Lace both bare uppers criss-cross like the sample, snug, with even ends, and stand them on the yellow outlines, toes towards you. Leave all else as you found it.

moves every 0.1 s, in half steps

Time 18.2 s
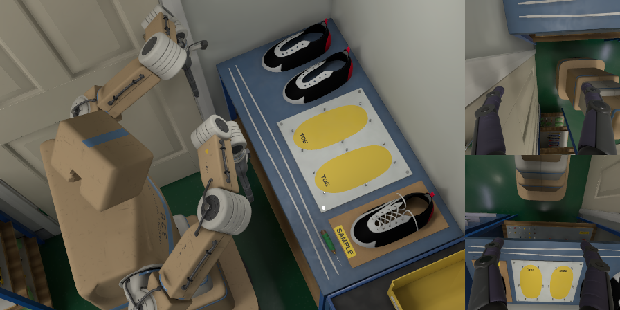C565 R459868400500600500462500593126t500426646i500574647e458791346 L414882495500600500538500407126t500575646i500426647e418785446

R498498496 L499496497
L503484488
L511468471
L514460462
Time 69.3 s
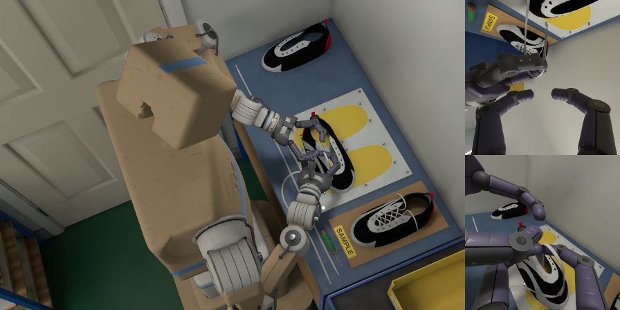C565 R518874418530530590595490471000t500493630i500505631e467854307 L517862417587534464538501593026t500521630i500479631e431833492

L496496500
L489492503
L480484506
L471476513
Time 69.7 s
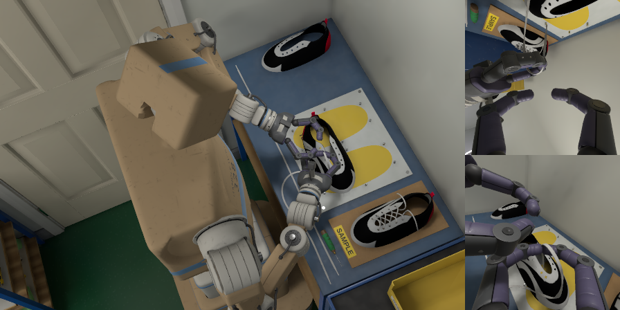C565 R518874418530530590595490471000t500493630i500505631e467854307 L514860418587534464538501593026t500521630i500479631e429832493

L474478512
L484486507
hold
L499498497
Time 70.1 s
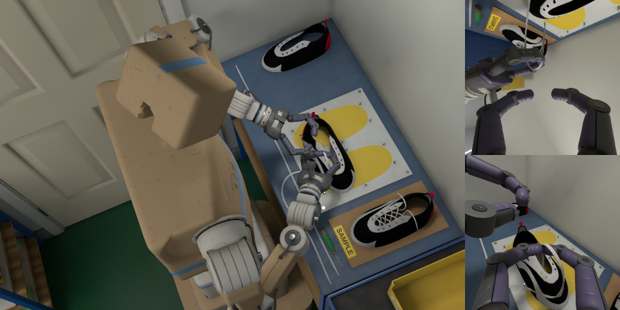C565 R518874418530530590595490471000t500493630i500505631e467854307 L511858419587534464538501593026t500521630i500479631e427831496

hold
hold
hold
hold
Lt500502502i500498502
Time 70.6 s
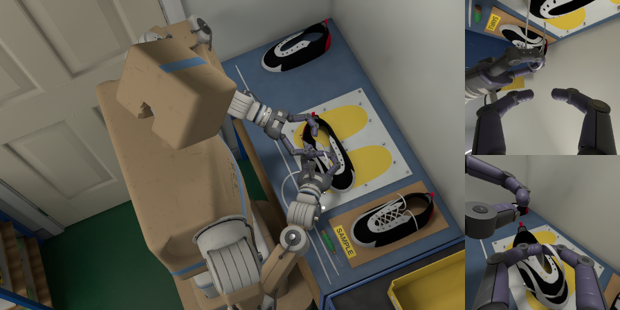C565 R518874418530530590595490471000t500493630i500505631e467854307 L512858419587534464538501593026t500521630i500479631e427831496

Lt500513511i500487511
Lt500532517i500468517
Lt500541514i500459514
Lt500538505i500464506
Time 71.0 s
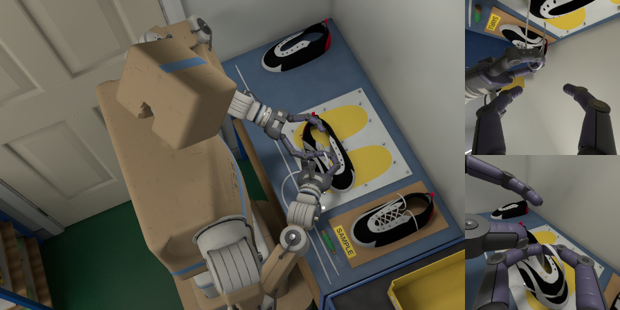C565 R518874418530530590595490471000t500493630i500505631e467854307 L512858419587534464538501593083t500551647i500451647e427831496

Lt500524499i500476500
Lt500511498i500487498
hold
hold
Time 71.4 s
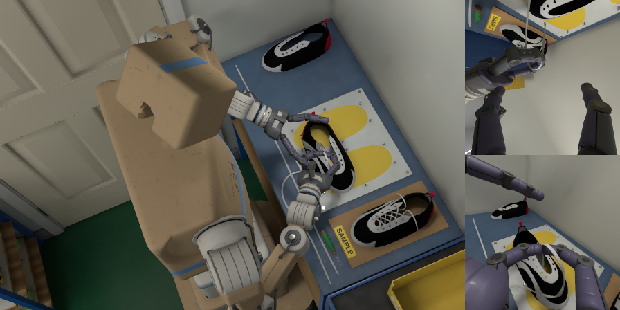C565 R518874418530530590595490471000t500493630i500505631e467854307 L512858419587534464538501593126t500574646i500427647e427831496

Lt500488500i500511500
hold
Lt500489499i500511499
Lt500493499i500510499
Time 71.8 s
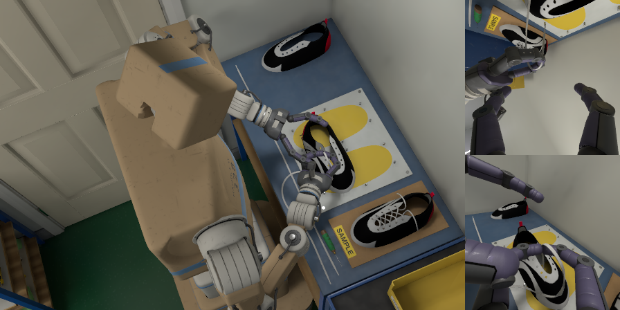C565 R518874418530530590595490471000t500493630i500505631e467854307 L512858419587534464538501593106t500562646i500439647e427831496

Lt500494500i500511500
Lt500494500i500512500
Lt500494500i500512500
Lt500493500i500512500
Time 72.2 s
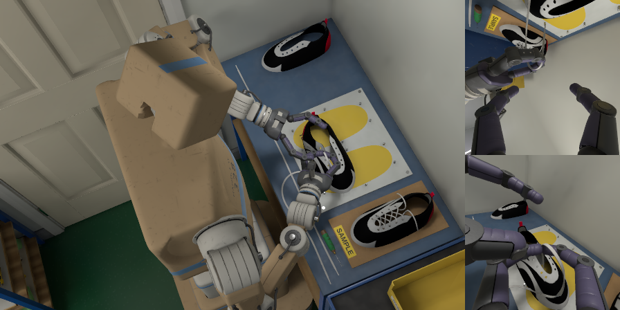C565 R518874418530530590595490471000t500493630i500505631e467854307 L512858419587534464538501593084t500554646i500453647e427831496

Lt500493500i500512500
Lt500492500i500512500
Lt500492500i500512500
Lt500492500i500512500
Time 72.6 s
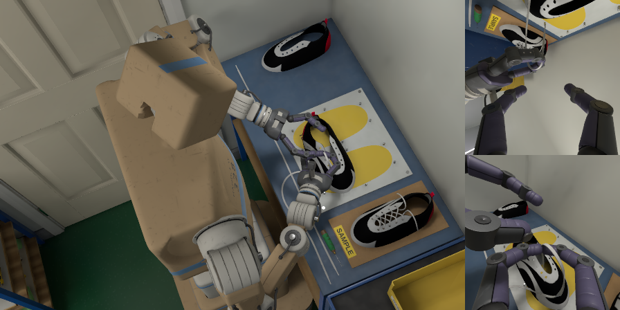C565 R518874418530530590595490471000t500493630i500505631e467854307 L512858419587534464538501593060t500544646i500467647e427831496

Lt500492500i500512500
Lt500489500i500512500
Lt500488500i500512500
Lt500488500i500506500
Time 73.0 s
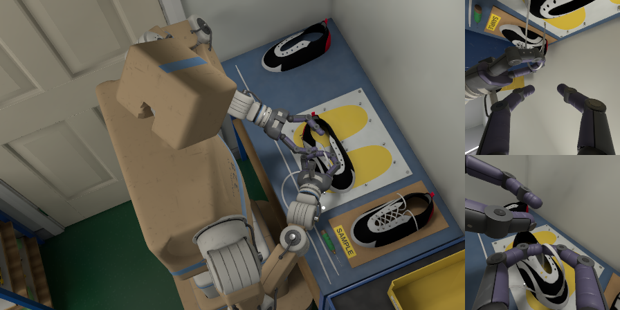C565 R518874418530530590595490471000t500493630i500505631e467854307 L512858419587534464538501593034t500531646i500481647e427831496

Lt500488500i500505500
Lt500488500
Lt500498499i500506498
Lt500496498i500510497
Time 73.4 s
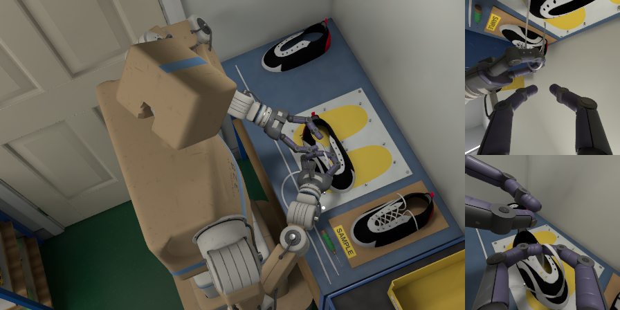C565 R518874418530530590595490471000t500493630i500505631e467854307 L512858419587534464538501593019t500521646i500486646e427831496

Lt500498499i500502499
Lt500494499i500503499
Lt500492499i500506498
Lt500492498i500509497
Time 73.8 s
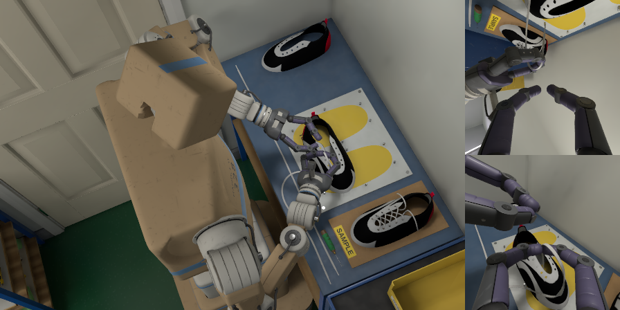C565 R518874418530530590595490471000t500493630i500505631e467854307 L512858419587534464538501593005t500514644i500492644e427831496

Lt500501502i500494502
Lt500504502
hold
hold
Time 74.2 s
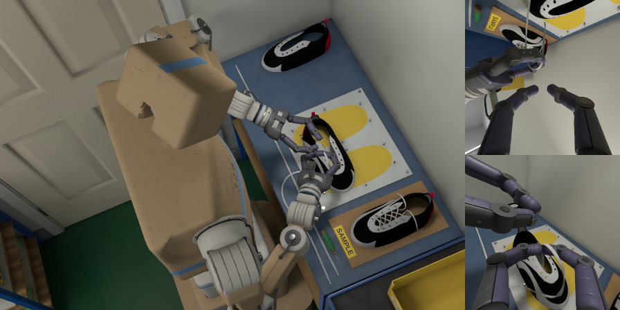C565 R518874418530530590595490471000t500493630i500505631e467854307 L512858419587534464538501593014t500516646i500485646e427831496

L503502499501502503500
L508508502501504510500
R499498497502500501500 L519520511500510519500
R500500496503502502500 L531532519501514529500
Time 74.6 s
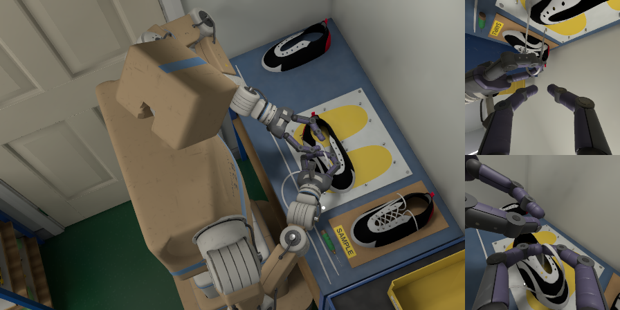C565 R518874418530530590595491471000t500493630i500505631e467854307 L514862421582541460542504591015t500516646i500485646e430827498

R508506486511508509500 L543544526502518539500
R519514476524518522500 L548552532504520547500
R528522466535526531500 L553558537505520553500
R531526460542530535500 L554560538504522554500
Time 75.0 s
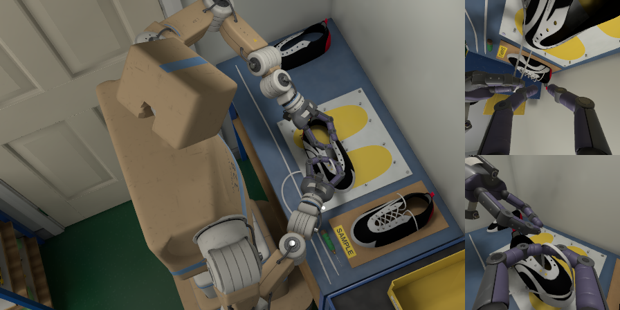C565 R523877413539519590590512459000t500493630i500505631e463854306 L525874427559565452550516585015t500516646i500484646e445813501

R532528459544532539500 L554560538504522554500
R530526462540530534500 L549556535504520551500
R519518472529522525500 L538544526504516543500
R510508483517512515500 L531532519504512533500
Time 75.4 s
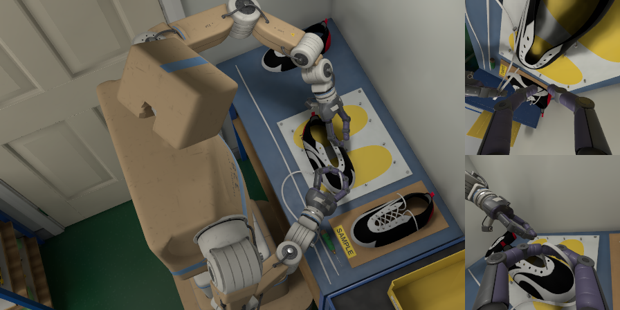C565 R529882407552506585576542451000t500493630i500505631e457854309 L534885433528580448554532578015t500516646i500484646e464806489

L520520513504508521500
L510508506
hold
L496498502502500501500
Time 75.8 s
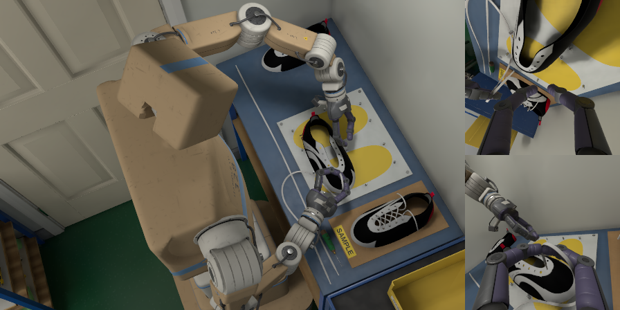C565 R529882406553506585575544451000t500493630i500505631e456854309 L536888434521583448553535577015t500516646i500484646e471804480

hold
L498498499500500500500
hold
hold
R498498499
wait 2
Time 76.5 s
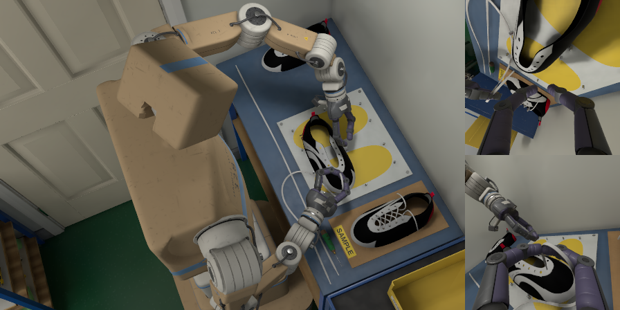C565 R529882406553506585575544450000t500493630i500505631e456854309 L536888434521583448553535577015t500516646i500484646e471804480

R491502511501500505500
R485506521503498511500
R486504519
R492500509501498505500
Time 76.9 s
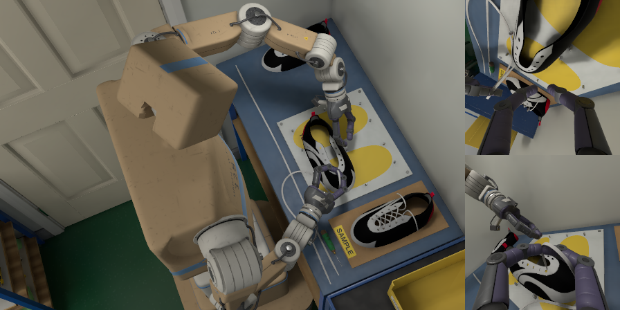C565 R527883409552507585573548452000t500493630i500505631e456854312 L536888435521583448553535577015t500516646i500484646e471804480

hold
R498498499500500500500
hold
hold
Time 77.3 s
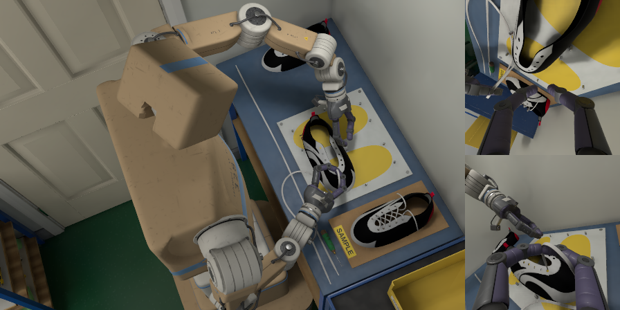C565 R527884410551507585573548452000t500493630i500505631e456854312 L536888435521583448553535577015t500516646i500484646e471804480

hold
R497500501
R495506504
R495510504
R495512504
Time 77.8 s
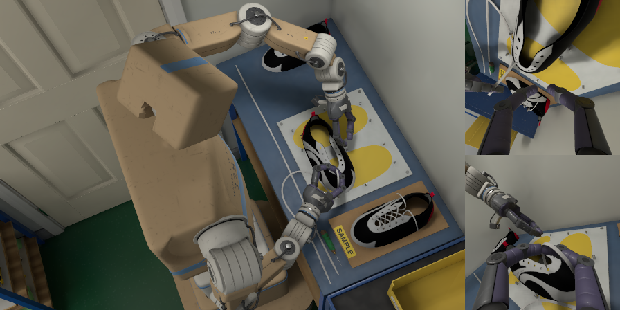C565 R527885411551507585573548452000t500493630i500505631e456854313 L536888435521583448553535577015t500516646i500484646e471804480

R497512505
R498508503
hold
hold
hold
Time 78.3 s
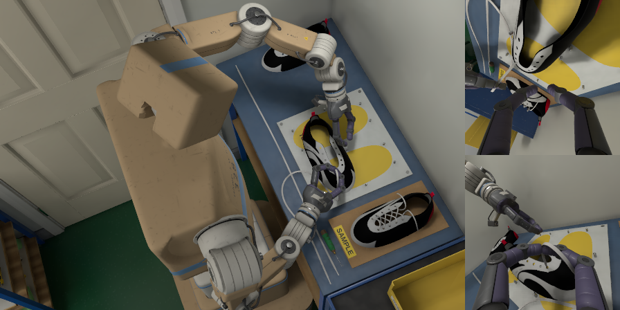C565 R526887411551507585573548452000t500493630i500505631e457854314 L536888435521583448553535577015t500516646i500484646e471804480

R499504502
R498512503
R499516506502502501500
R497518505505504503500
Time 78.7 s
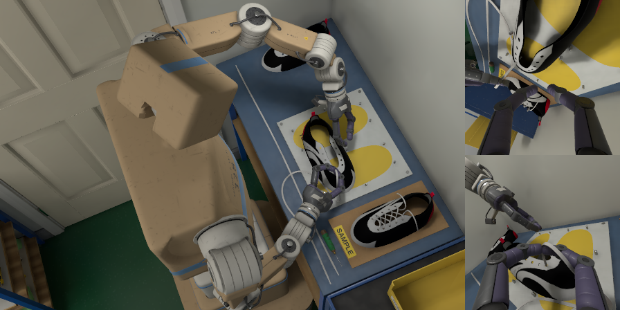C565 R526890413552507585572549452000t500493630i500505631e458854316 L536888435521583448553535577015t500516646i500484646e471804480

R496520507
R496520507502502501500
R498520508
R497520505501502503500
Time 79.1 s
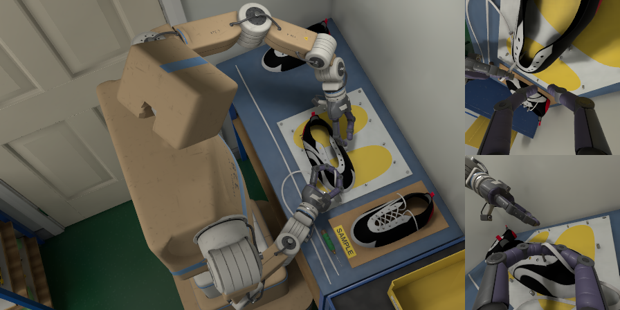C565 R526895414553506584571551451000t500493630i500505631e460854319 L536888435521583448553535577015t500516646i500484646e471804480

R496522500504506505500
R491522495507510507500
R491518492509510508500
R493512493507508507500
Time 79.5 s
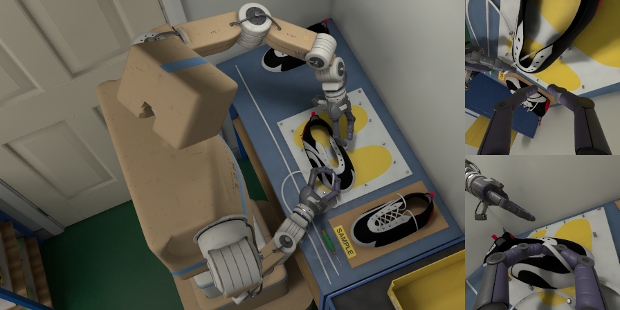C565 R525899413558504581566557450000t500493630i500505631e460854323 L536888435521583448553535577015t500516646i500484646e471804480

R496506495504506505500
hold
hold
hold
L489494491512524484500
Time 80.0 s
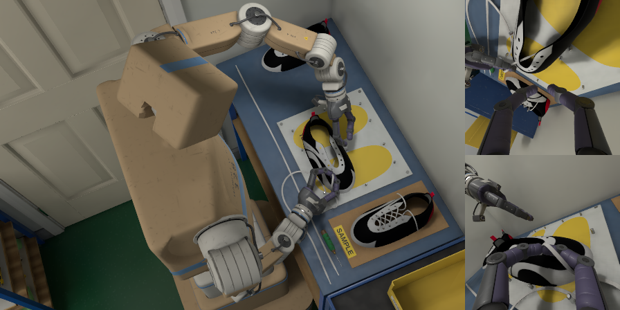C565 R525900413559504580564558450000t500493630i500505631e459854324 L536888435521583448553535577015t500516646i500484646e471804480

L479492485524548468500
L471490478534568455500
L469490474538578453500e503464514
L469490474541582452500
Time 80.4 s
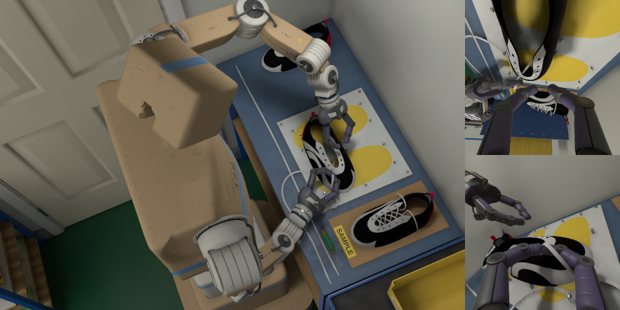C565 R525900413559504580564558450000t500493630i500505631e459854324 L531887431524587456587501549015t500516646i500484646e470799484

L470494477539578458500
L471496478540576461500
L472496476541576464500
L471498475544580466500
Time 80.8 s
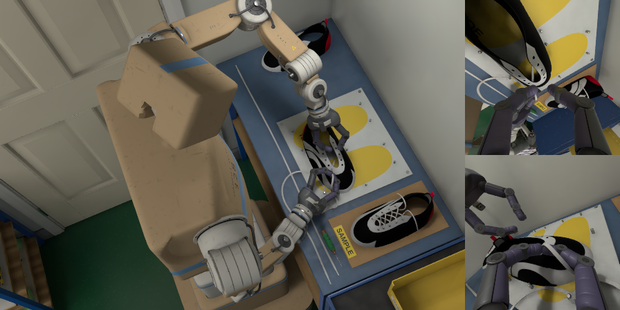C565 R525900413559504580564558450000t500493630i500505631e459854324 L525886427529590467594467492015t500516646i500484646e473792483

L469500474546580467500
L467502473550586467500
L469504474551586470500e525484455
L475504480541568478500e520488463
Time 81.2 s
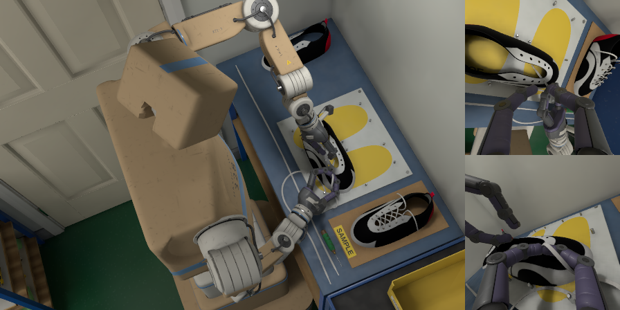C565 R525900413559504580564558450000t500493630i500505631e459854324 L519887422534592479561462430015t500516646i500484646e477787476

L484502488523540489500e511496478
R498498499 L493498496510518495500
hold
hold
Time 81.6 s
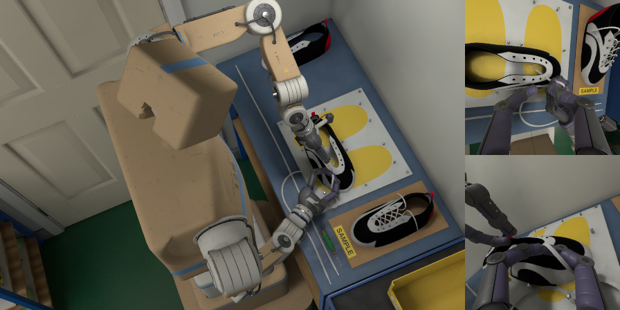C565 R525900413559504580564558450000t500493630i500505631e459854324 L518888421536592483544467417015t500516646i500484646e479786473

L498498499
R498498499500498500500
R500496496503490507500
R504494493504484512500
R504494493504488509500
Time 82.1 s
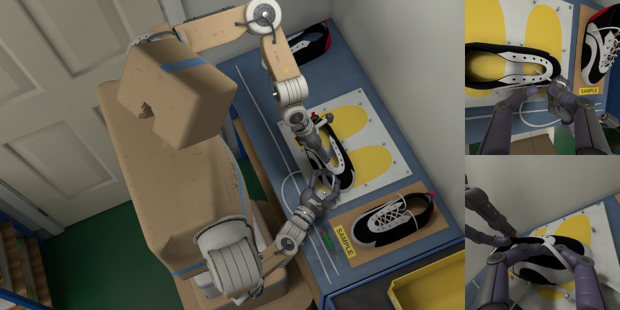C565 R525900412555506584564562454000t500493630i500505631e461854321 L518888421536592483544467417015t500516646i500484646e479786473

hold
hold
hold
hold
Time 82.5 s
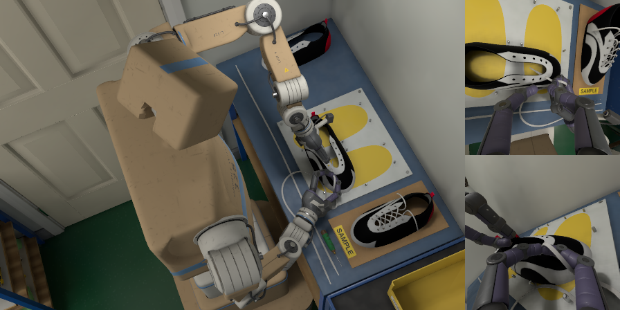C565 R525900412553506585564563456000t500493630i500505631e462854321 L518888421536592483544467417015t500516646i500484646e479786473

R498498499 L508506510479508504500t500502500i500498500e471528551
L520514524458516507500e446550584
L531520542452530513500t500502500i500498500e453546565
L531518545460540515500
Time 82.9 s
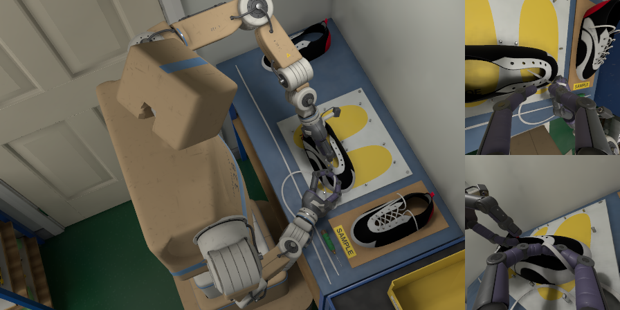C565 R525900412553506585564563456000t500493630i500505631e462854321 L521891425527588460538452421019t500518646i500483646e472793483

L522510530477532511500
L511502513489518507500
hold
L498496499499502502500
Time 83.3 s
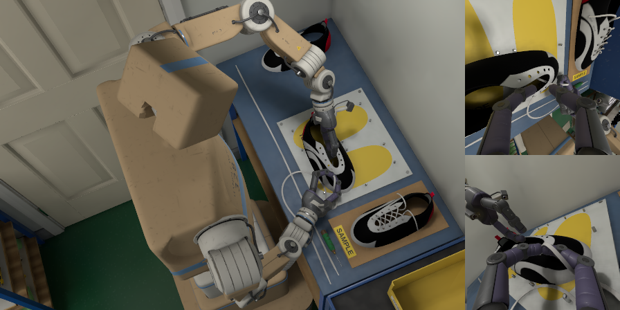C565 R525900412553506585564563456000t500493630i500505631e462854321 L524892429514584447529445421020t500519646i500482647e473796481

hold
hold
L498510496492492498500
L497522493483484497500
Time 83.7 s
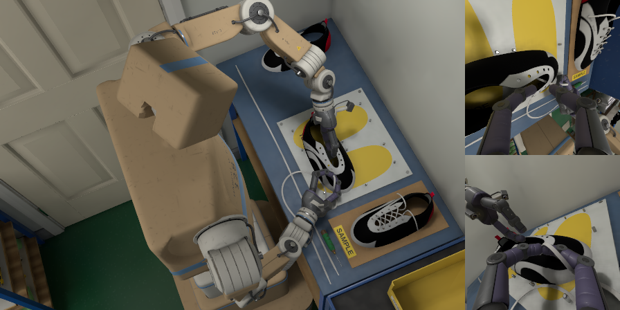C565 R525900412553506585564563456000t500493630i500505631e462854321 L524893428515583446530444423020t500519646i500482647e472797482

L495534492476476497500
L495538492474472496500
L496540491474474496500
L497534489479480496500
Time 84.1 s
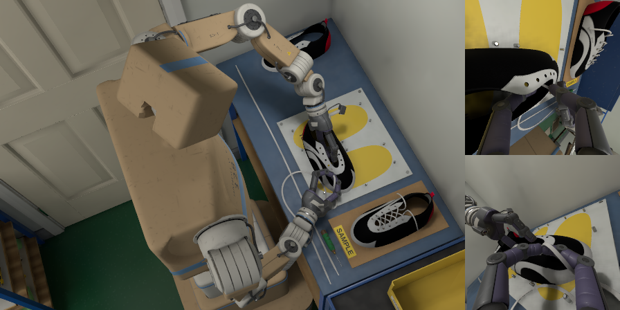C565 R525900412553506585564563456000t500493630i500505631e462854321 L524900427527572436541431440020t500519646i500482647e465810485

L499528490488488497500
L502518489
L503510488
L502506489
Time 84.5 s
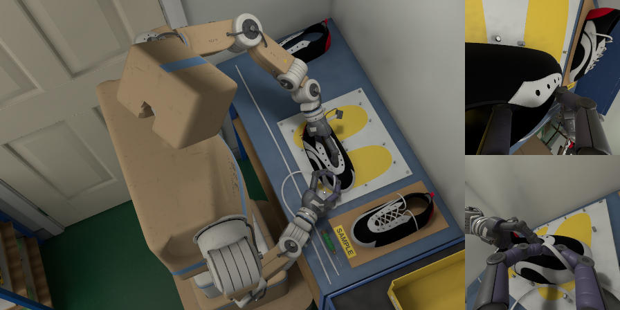C565 R525900412553506585564563456000t500493630i500505631e462854321 L525905425531568433543428446020t500519646i500482647e464816482

L500502493499500502500
hold
L499498497499500502500
L498498499t500495500i500505500
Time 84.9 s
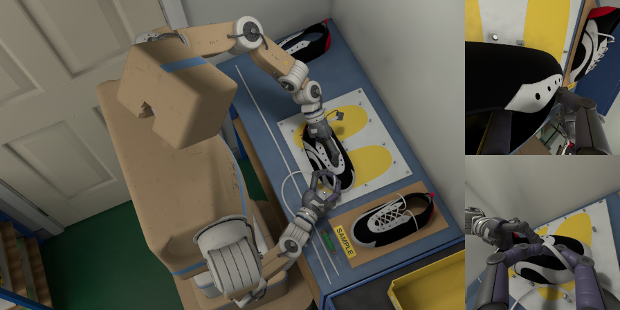C565 R525900412553506585564563456000t500493630i500505631e462854321 L525906424530568433544428447020t500519646i500482647e464817481

hold
Lt500495500i500505500
Lt500495500i500505500
Lt500495500i500505500
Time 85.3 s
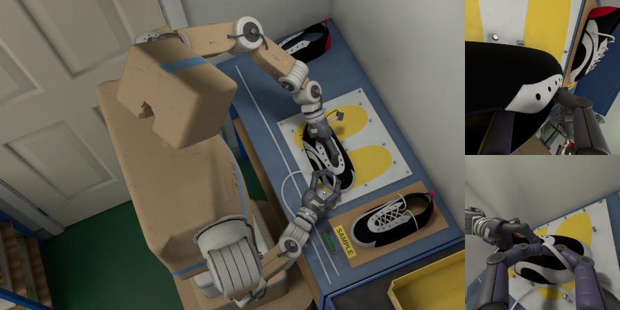C565 R525900412553506585564563456000t500493630i500505631e462854321 L525906424530568433544428447008t500513646i500488647e464817481

Lt500495500i500505500
Lt500495500i500505500
Lt500495500i500505500
Lt500495500i500506500
Lt500494499i500507499
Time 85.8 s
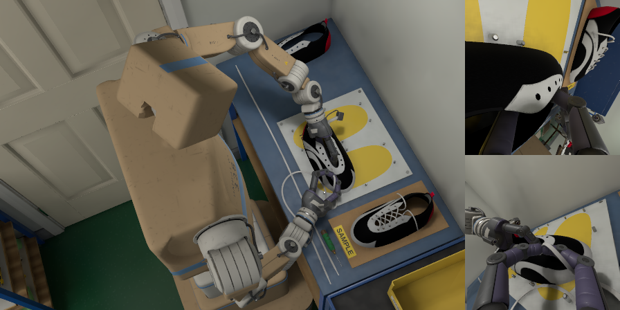C565 R525900412553506585564563456000t500493630i500505631e462854321 L525906424530568433544428447000t500507647i500492648e464817481

Lt500495499i500508499
Lt500493497i500509496
Lt500490495i500515493
Lt500489495i500514493
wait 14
L499498502t500487494i500519490
L499500502t500484493i500523488
Lt500484492
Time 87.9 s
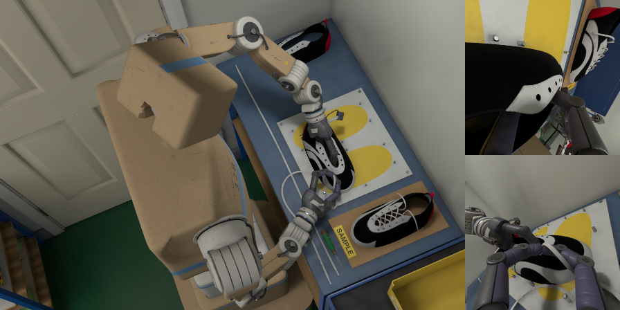C565 R525900412553506585564563456000t500493631i500505631e462854321 L525906424530568433544428447000t500505647i500494648e464817481

Li500523487
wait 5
Rt500504497i500493495
Rt500498498i500500497
Rt500492499i500509499
Rt500490500i500511500
Rt500492500i500511501
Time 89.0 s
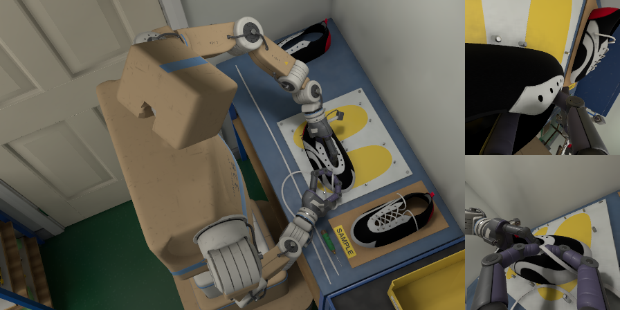C565 R525900412553506585564563456009t500486630i500511630e462854321 L525906424530568433544428447000t500505647i500494648e464817481

Ri500506501 L498496499
Rt500499500
hold
R498496496
R494496491
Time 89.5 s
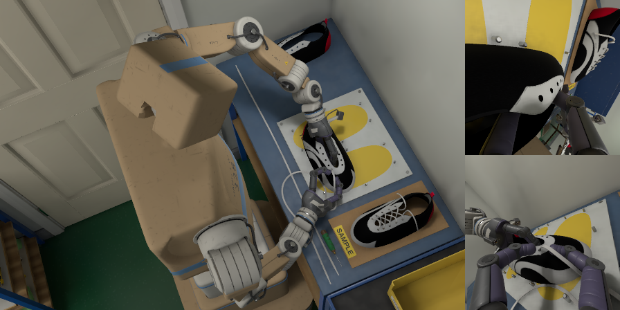C565 R525900412553506585564563456019t500482630i500517631e462854321 L525906425530568433544428447000t500505647i500494648e464817481

R489494484498498499500
R483490473497496498500
R478490463484492492500t500492501i500508500
R477488458467484485500
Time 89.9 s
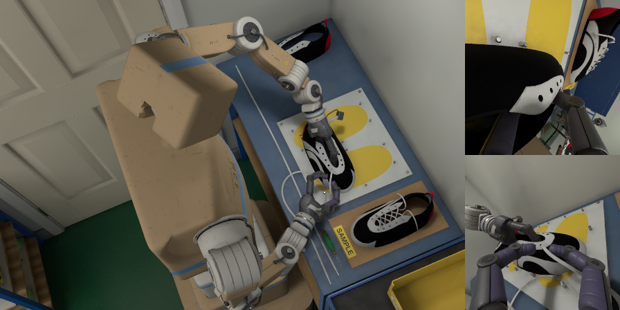C565 R522899407550509586567559455021t500481630i500518631e458854314 L525906425530568433544428447000t500505647i500494648e464817481

R485494463455476477500t500494500e503496427
R498508476450474474500e532498444
R519524493450474474500e553502474
R533536508452474475500
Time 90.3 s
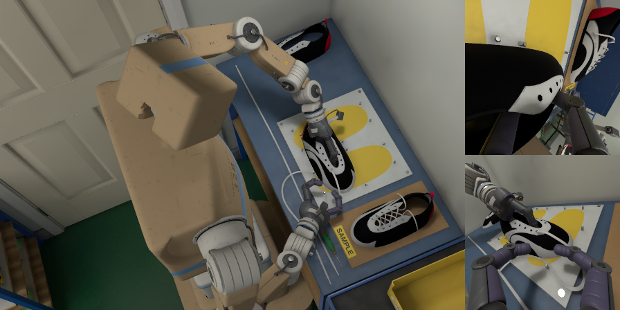C565 R521901402539532587582531452034t500475630i500525631e461853303 L525906424530568433544428447000t500505647i500494648e464817481

R539536517460478480500
R535522519474486489500
R530504520487492494500
R522488521
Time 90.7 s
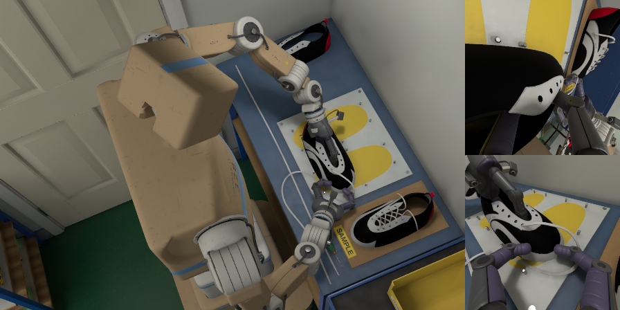C565 R529907406533546583590513457034t500475630i500525631e472854307 L525906424530568433544428447000t500505647i500494648e464817481

R518482520498500499500
R516482519
R516488517
R514492516
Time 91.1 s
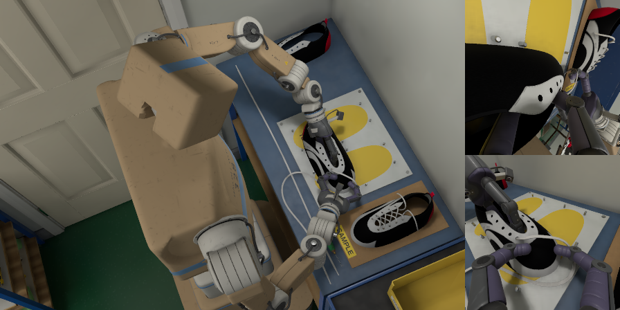C565 R533905410533546582590512457034t500475630i500525631e476854311 L525906424530568433544428447000t500505647i500494648e464817481

R507494511
R502496504
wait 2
R498498499
hold
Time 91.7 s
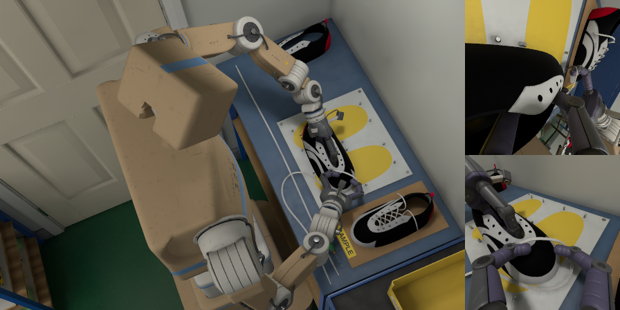C565 R534904411533546582590512457034t500475630i500525631e477854312 L525906424530568433544428447000t500505647i500494648e464817481

R498500499
hold
R498502499
hold
Rt500499500
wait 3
L497492501501500503500
